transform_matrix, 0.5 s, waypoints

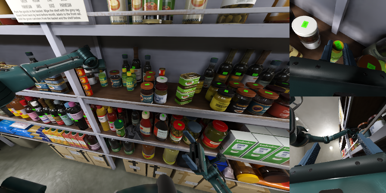R 357 -116 1046, 12 65 75, 99 -17 -1, 100. L 688 420 1212, 77 28 -58, 36 -93 2, 26. Base. Head 10 35. Camera 116 15 1438, 81 14 -57, 17 -98 0
right matrix: -0.117 0.986 0.119 0.357 -0.737 -0.167 0.655 -0.116 0.665 -0.011 0.746 1.046; gripper: 0.100
left matrix: 0.534 0.356 0.766 0.688 0.220 -0.934 0.281 0.420 0.816 0.018 -0.578 1.212; gripper: 0.026
base: 0.000 0.000 0.000
head: 0.175 0.611

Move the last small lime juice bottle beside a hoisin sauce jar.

left matrix: 0.534 0.356 0.767 0.688 0.220 -0.934 0.280 0.419 0.816 0.019 -0.577 1.251; gripper: 0.000
